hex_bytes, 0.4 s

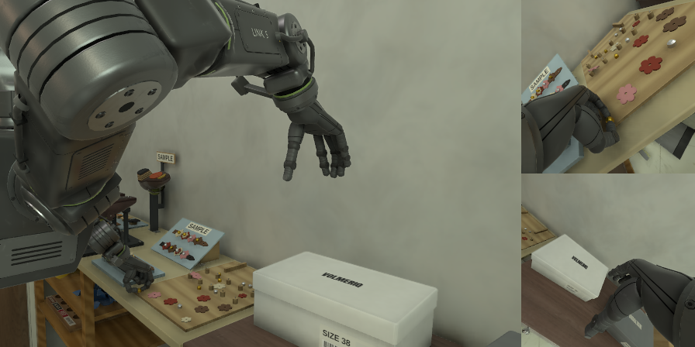R 78 76 614, 0 100 0, 73 0 68, 81, tips 13 -10 103, 18 89 104, 3 90 105, -11 90 102, -24 88 86. L -333 487 1072, 0 100 0, -74 0 -67, 2, tips 15 -27 90, 16 -47 91, 6 -36 60, -8 -34 53, -18 -33 48. Base. Camera 494, 0 13 99, 100 -2 0

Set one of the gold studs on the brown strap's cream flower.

80080080080080080000080080080080080080080080080080080080080080080077C7CC5D0800800800FFF7FB81B8127F47EC8148017FE7CB8018007F18047FD7DE800800800
